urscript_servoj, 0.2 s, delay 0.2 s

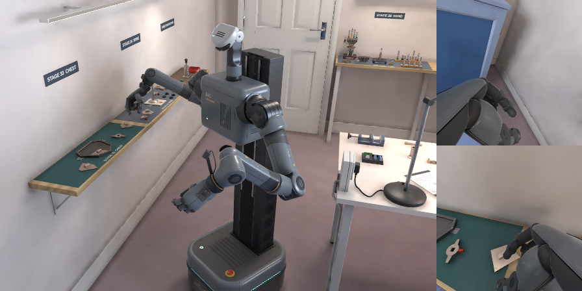R joints -40 31 68 117 83 -87 31, 221 -605 71, 32 58 -75, 64 -72 -28, 18, tips 17 22 124, 26 70 124, 6 44 75, -13 40 67. L joints 2 38 18 125 69 -85 63, 517 284 122, 3 -82 -57, -90 -27 34, 8, tips 16 -29 123, 25 -63 125, 6 -44 75, -13 -40 67. Torso joints 570. Base. Camera 1107 1227 887, -55 -70 -46, -78 62 1
servoj([-0.6952, 0.5338, 1.1799, 2.0443, 1.4528, -1.5131, 0.5422]) # right
rq_move(207) # right
set_thumb([0.017, 0.022, 0.124]) # right
set_index([0.026, 0.070, 0.124]) # right
set_middle([0.006, 0.044, 0.075]) # right
set_ring([-0.013, 0.040, 0.067]) # right
servoj([0.0356, 0.6608, 0.3106, 2.1875, 1.2044, -1.4785, 1.0930]) # left
rq_move(233) # left
set_thumb([0.016, -0.029, 0.123]) # left
set_index([0.025, -0.063, 0.125]) # left
set_middle([0.006, -0.044, 0.075]) # left
set_ring([-0.013, -0.040, 0.067]) # left
set_torso([0.570])
set_base([0.000, 0.000, 0.0000])

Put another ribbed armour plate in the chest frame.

servoj([-0.7262, 0.6327, 1.2557, 1.8942, 1.4928, -1.5670, 0.2836]) # right
rq_move(206) # right
set_thumb([0.016, -0.030, 0.123]) # left
set_base([0.000, 0.000, 0.0003])
